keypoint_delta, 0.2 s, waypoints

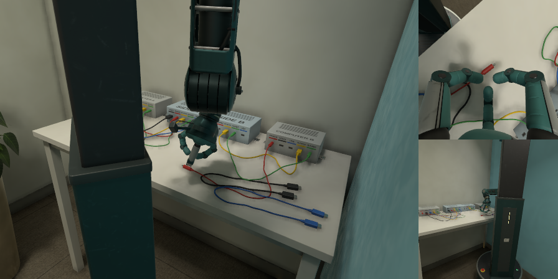R -35 407 719, -29 93 23, 17 -19 97, 21, tips 0 -19 136, 16 9 136, -17 10 136. Base. Camera 454, 2 43 90, 100 -5 0

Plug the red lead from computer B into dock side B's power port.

R500530499499501498501499506t500501500i499500501m500500500 B500500501
